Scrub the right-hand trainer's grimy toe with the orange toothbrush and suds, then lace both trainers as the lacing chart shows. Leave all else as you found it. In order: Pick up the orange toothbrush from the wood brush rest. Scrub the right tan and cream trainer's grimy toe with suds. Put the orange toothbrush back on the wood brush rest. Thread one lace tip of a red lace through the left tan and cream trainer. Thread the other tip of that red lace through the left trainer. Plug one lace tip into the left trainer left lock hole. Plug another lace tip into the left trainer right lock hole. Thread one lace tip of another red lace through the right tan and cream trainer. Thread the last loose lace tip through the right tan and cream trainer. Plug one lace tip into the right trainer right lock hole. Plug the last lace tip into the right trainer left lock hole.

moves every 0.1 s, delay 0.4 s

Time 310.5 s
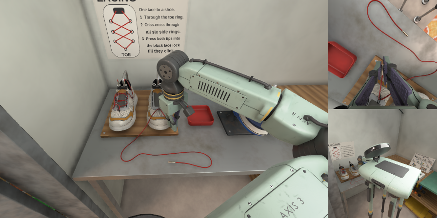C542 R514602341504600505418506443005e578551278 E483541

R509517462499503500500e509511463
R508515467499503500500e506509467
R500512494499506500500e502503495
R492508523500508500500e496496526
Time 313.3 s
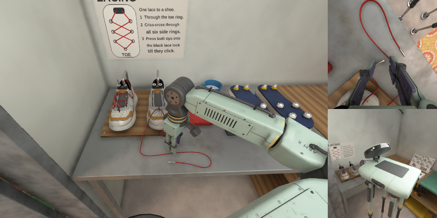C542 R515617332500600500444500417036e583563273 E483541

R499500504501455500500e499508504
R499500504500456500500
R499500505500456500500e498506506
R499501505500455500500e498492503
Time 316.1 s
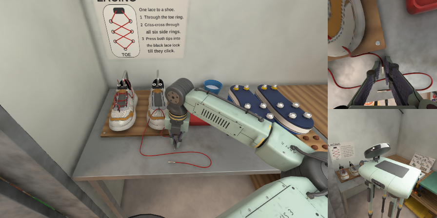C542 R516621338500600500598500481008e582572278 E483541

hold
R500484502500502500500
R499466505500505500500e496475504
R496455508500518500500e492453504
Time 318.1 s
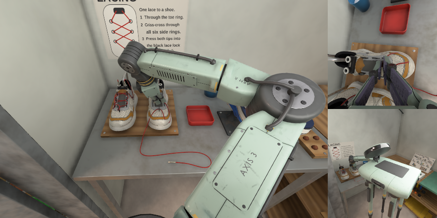C542 R500593372528588538518534408005e559542300 E483541

R499501500
R496502500
R494502500
R493502500
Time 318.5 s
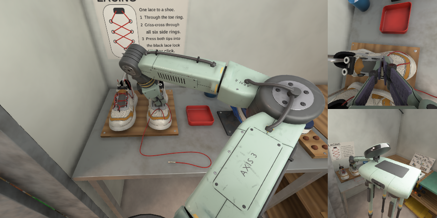C542 R500593372528588539518535408005e560542300 E483541

R494502500500500500510
R497501500500500500504
R498497499501503501540
R496490495503509505538
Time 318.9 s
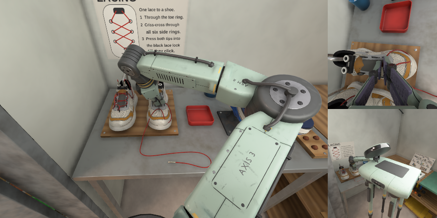C542 R499594372528588538518534408005e559542301 E483541

R494488493506517511500e502496495
R495493495509526517500e505501495
R496499498511533520500e508507496
R496501499511536522500e509510497
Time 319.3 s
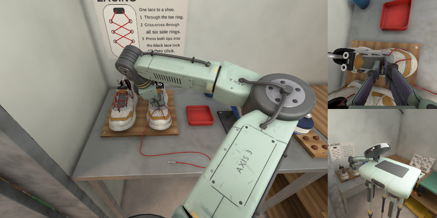C542 R497594372528588538517535408010e558542302 E483541

R496502498510536523500e509510496
R496501498509535523500e509510496
R496501498509536524500e509512496
R496501498508536524500e510513496
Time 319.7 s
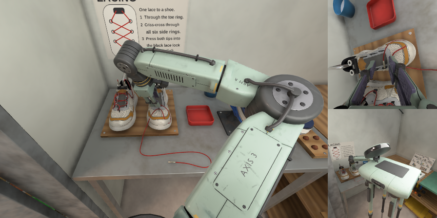C542 R495591370522589541475545414038e560543301 E483541

R496501498507535524500e508513497
R496501498506535525500e507513497
R496502499504528520500e507511497
R498501500502515511500
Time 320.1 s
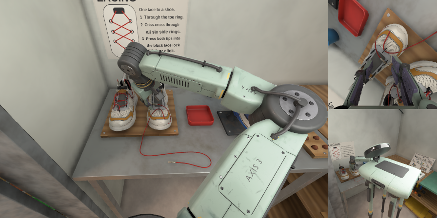C542 R493591369514589544422537449048e563547299 E483541

R500500500
hold
hold
R501507503
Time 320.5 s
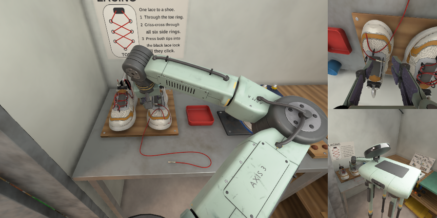C542 R491592368506588547400509496048e566553298 E483541

R502513506
R501514506
R500510505
R498505503500501498500
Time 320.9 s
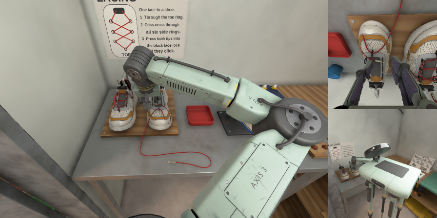C542 R491592368505588547400506500048e567553298 E483541

R495502501500502497500
R493501501
R493500501500500501500
R493499500500497505500
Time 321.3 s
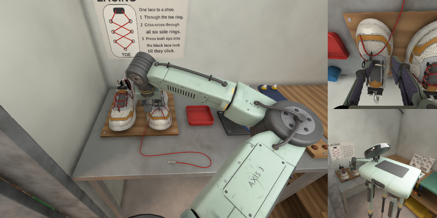C542 R492597371505588547400506499048e567556299 E483541

R494497498500495507472
R497489494500497502500
R500483491500498494500e495482499
R499487493498486486500e491479502
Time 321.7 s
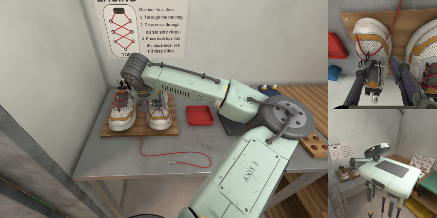C542 R490597371508588547400509501048e564555301 E483541

R497494498495472481500e490483504
R497499502493465480500
R496500502493464480500
R497501502493463480500
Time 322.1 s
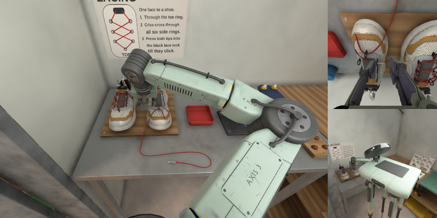C542 R488593369504588547400506496033e565554300 E483541

R497501502493463480500e491491505
R497500502492463481500
R497499501493465483500
R498500501495478490500
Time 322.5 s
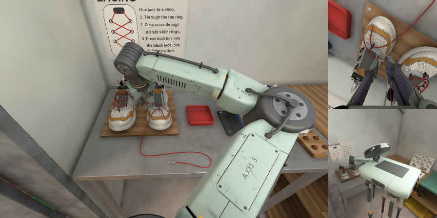C542 R486592369509590543418531451020e561549302 E483541

R499501500498492496500
hold
R500500500
R501500501501500500497
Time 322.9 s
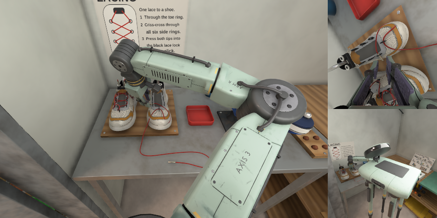C542 R485592369512592538459540418020e558547305 E483541

R501504501506499500500
R501508501511498500500
R501510502514498499500e510502491
R501509503513498499500e508500492
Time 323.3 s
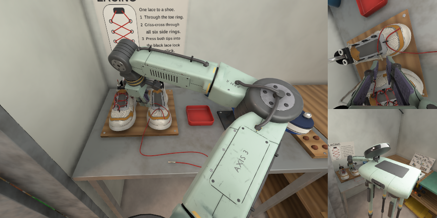C542 R485592369513592537473539412020e557547305 E483541

R501510504508499500500
R501509505503500500483
R501506504
hold
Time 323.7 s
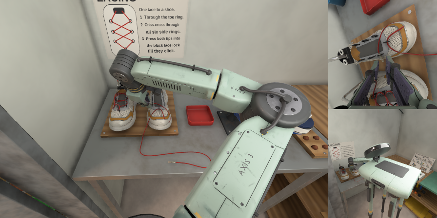C542 R485595370512586550475551418017e560548303 E483541

hold
hold
hold
hold
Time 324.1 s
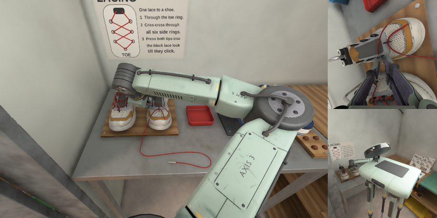C542 R486599372512582556476557422011e561549302 E483541

hold
R498499502
R496497504
R495496506
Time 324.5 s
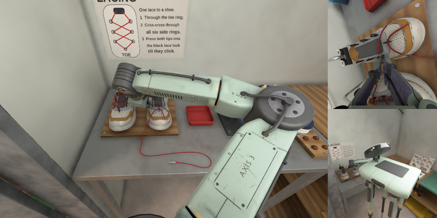C542 R486598372512582556476557422006e561549302 E483541

R494497503498497500500
R495496497491485497500
R496498489482471495500
R497499486479463495500
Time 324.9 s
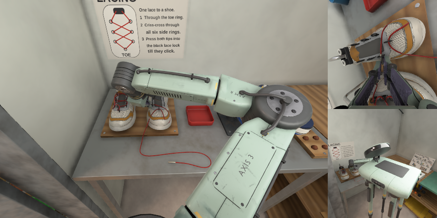C542 R485598373513582556476557422005e561549303 E483541

R496498484480460497500e505513500
R492499478482460499500e502512502
R488502470484462498500e499511505
R482506460488468496500
